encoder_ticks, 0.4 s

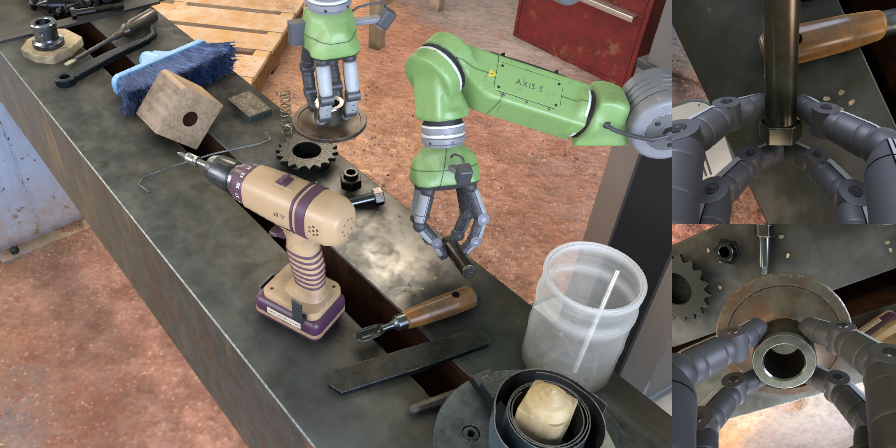R joints -7 19 83 12 119 149 47, 587 -136 1100, 0 0 -100, 20 98 0, 20, tips 19 -18 146, 18 18 146, -18 19 146, -18 -17 146. L joints -34 -1 52 56 33 -146 -116, 493 43 936, 13 40 -91, 94 -33 -1, 12, tips 18 12 146, 18 -17 145, -18 -5 145, -18 5 145. Torso joints 770. Camera 994 608 1627, -37 -65 -66, -87 49 0
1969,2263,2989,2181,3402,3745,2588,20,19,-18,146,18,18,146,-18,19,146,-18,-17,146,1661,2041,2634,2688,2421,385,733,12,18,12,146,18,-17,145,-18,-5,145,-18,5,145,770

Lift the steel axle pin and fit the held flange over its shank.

1969,2264,2992,2178,3401,3747,2586,4,17,3,137,21,-13,130,-15,-14,129,-15,14,130,1586,2062,2555,2742,2231,445,593,0,18,-9,135,18,14,129,-18,26,125,-18,-25,126,771
